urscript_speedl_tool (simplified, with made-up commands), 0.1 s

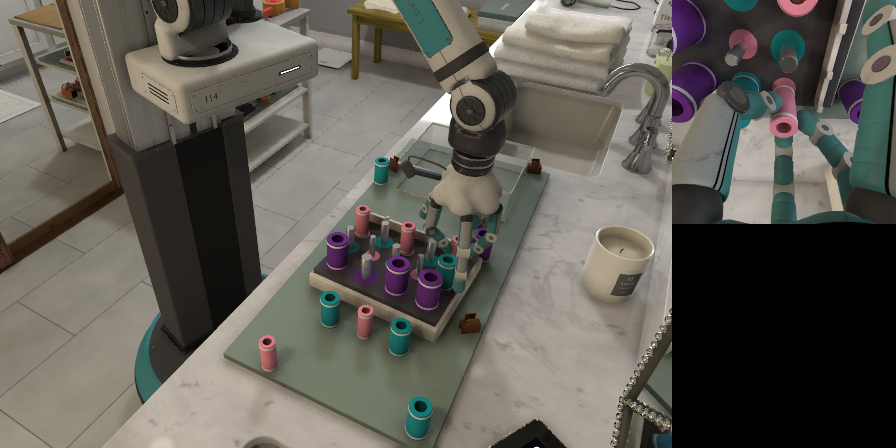R 199 566 655, 1 100 -1, 99 -1 14, 17, tips 0 -16 145, 91 -30 145, 10 14 146, -10 13 146, -89 -29 145. Base. Camera 672, 0 62 78, 100 0 0

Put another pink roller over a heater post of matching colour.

speedl(in_tool([0.001, 0.001, 0.028, 0.00, 0.00, 0.00]), a=5)
rq_move(251)
set_thumb([0.000, 0.000, 0.000])
set_index([0.000, 0.000, 0.000])
set_middle([0.000, 0.000, 0.000])
set_ring([0.000, 0.000, 0.000])
set_little([0.000, 0.000, 0.000])
set_base([0.000, 0.000, 0.00])
